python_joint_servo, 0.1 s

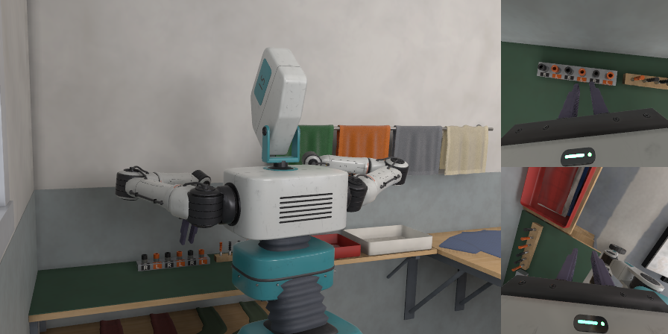R joints 113 72 -96 139 -82 93 -36, 327 -268 171, 14 -2 -99, -97 -22 -13, 34. L joints 95 27 -96 97 -108 81 -100, 554 106 111, 37 5 -93, 14 -99 0, 25. Torso joints 328. Base. Camera -1053 693 609, 88 -46 -13, -47 -88 2
right.servo_j([1.967, 1.261, -1.677, 2.418, -1.423, 1.618, -0.634])
right.gripper.move(0.034)
left.servo_j([1.652, 0.472, -1.678, 1.688, -1.885, 1.418, -1.746])
left.gripper.move(0.025)
torso.move(0.328)
base.move(0.000, 0.000, 0.000)

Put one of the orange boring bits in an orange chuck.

right.servo_j([1.967, 1.263, -1.677, 2.419, -1.423, 1.618, -0.635])
left.servo_j([1.652, 0.466, -1.678, 1.683, -1.885, 1.418, -1.747])
base.move(0.000, 0.000, -0.064)
